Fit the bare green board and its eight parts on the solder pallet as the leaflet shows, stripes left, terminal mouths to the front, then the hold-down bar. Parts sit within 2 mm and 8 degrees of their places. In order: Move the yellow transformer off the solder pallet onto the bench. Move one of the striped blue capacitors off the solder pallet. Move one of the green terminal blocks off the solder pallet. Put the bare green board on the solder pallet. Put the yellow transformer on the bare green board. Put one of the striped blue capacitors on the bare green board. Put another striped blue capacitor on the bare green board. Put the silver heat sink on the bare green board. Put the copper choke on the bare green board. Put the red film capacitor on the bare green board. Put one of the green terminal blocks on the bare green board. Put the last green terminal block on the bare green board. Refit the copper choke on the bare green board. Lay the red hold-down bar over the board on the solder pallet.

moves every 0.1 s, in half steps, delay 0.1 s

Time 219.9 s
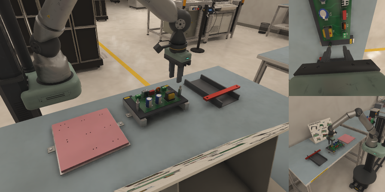C534 R536587410507600505450500586040e452488416

R619510503510500484500
R617516504507500483500
R615520504507500483500
R604524503508500485500
R591528502508500485500
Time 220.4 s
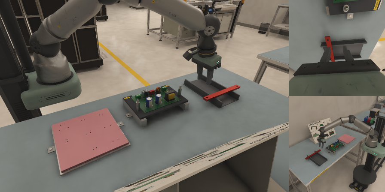C534 R568589411521597512449500586040e469508413

R568528503506500487500
R543528503503500491500
R521518501
R508506499501500497500
hold
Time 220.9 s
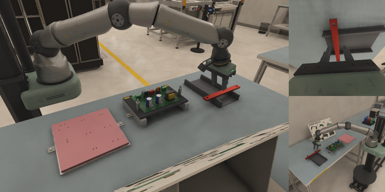C534 R584596411529594517449500586040e478526412

hold
hold
hold
hold
R502524499
R502544499
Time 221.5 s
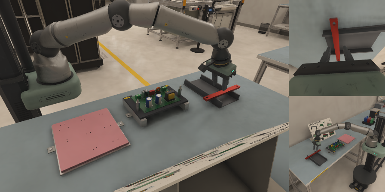C534 R585596411530594517449500586040e479526412

R502548499
R499536498
R499522498
hold
hold
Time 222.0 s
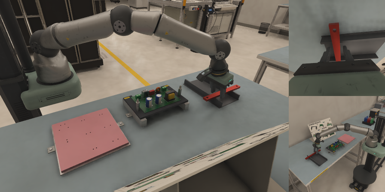C534 R585606411529594517449500586040e480530411

R500498500500500500474
hold
hold
hold
R501496502
R501476502
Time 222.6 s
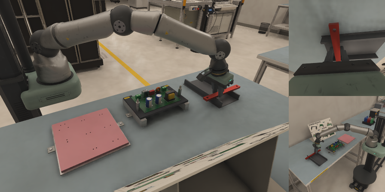C534 R585606411529594517449500586021e480530411

R500454500500500500504
R499450498
R500462500
R500478500
hold
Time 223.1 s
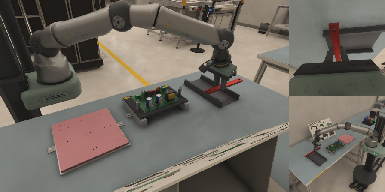C534 R585596411529594517449500586021e479527412

hold
hold
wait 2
R481486494
R456472487
R427462476
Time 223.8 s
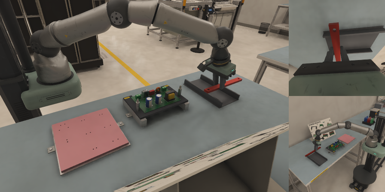C534 R582594410529594517449500586021e478524411

R408466471
R399468468
R394474467
R392482466
R392484466
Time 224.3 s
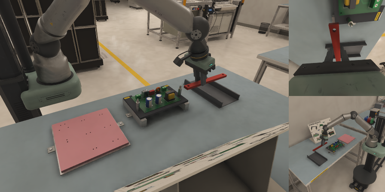C534 R556586402530594517449501586021e458497405

R392488466
R391492464
R391498464
R394502466
R406508470e437472489
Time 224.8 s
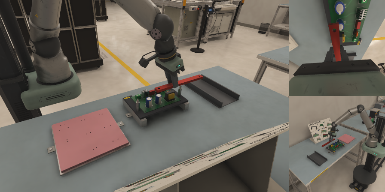C534 R526584392530594517449501586021e437482402

R420512474
R441516481
R465516489
R483512493
hold
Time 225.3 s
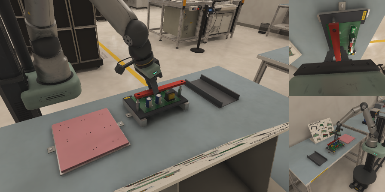C534 R509588387529594517449500586021e425477400

hold
hold
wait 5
R500502500501500497500
R500506500
R502508499501500497500
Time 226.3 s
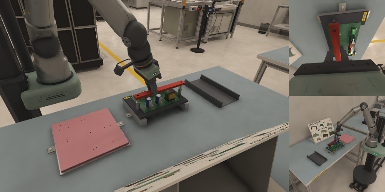C534 R509589387530594517449500586021e425477400

R502510499
R500510500
R500510500
R500510500
R500510500
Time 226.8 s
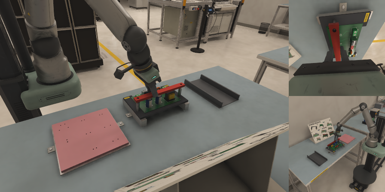C534 R509592387531594518449500586021e426478398

R501510502
R501510502
R500508500
hold
R500500500
hold
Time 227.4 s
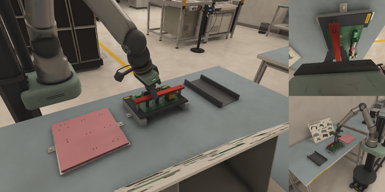C534 R509594387531593518449500586021e427479397

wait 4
R500500500500500500511
hold
R500496500
R500476500
R500450500500500500537
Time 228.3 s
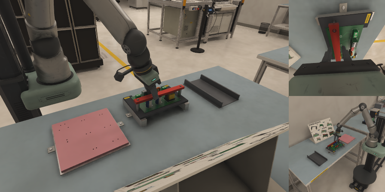C534 R509593387531593518449500586032e427479397

R500430500
R500420500
R500416500
R501420502
R500438500
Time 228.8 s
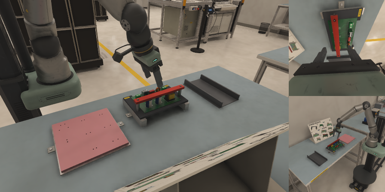C534 R509575387531593518449500586069e419473406

R500460500
R500482500
hold
hold
hold
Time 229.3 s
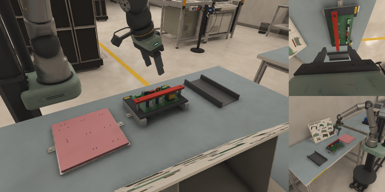C534 R509565387531594518449500586069e416471409

hold
hold
hold
hold
hold
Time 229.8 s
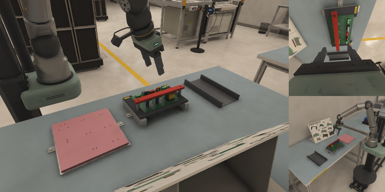C534 R509565387531593518449500586069e416471409

hold
hold
hold
hold
hold
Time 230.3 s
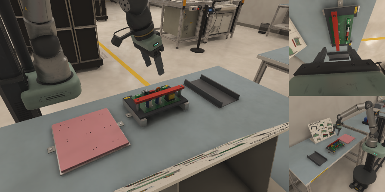C534 R509565387531593518449500586069e416471409

done
